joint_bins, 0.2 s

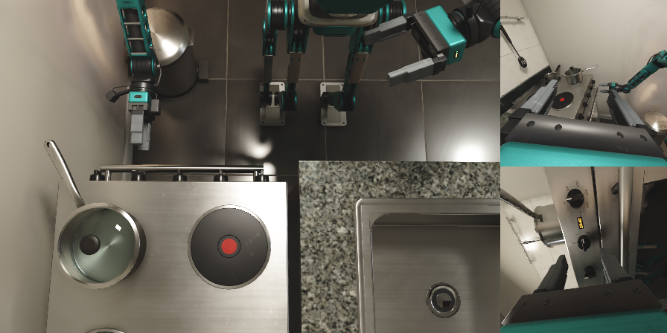R joints -33 73 -18 87 -104 -52 87, 398 -521 858, 100 0 0, 0 0 -100, 62. L joints 64 43 -38 141 -105 49 2, 334 -9 1242, 31 -94 -14, -90 -24 -36, 94. Torso joints 216. Camera 671 -241 1975, -19 0 -98, -1 100 0

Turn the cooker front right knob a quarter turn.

done
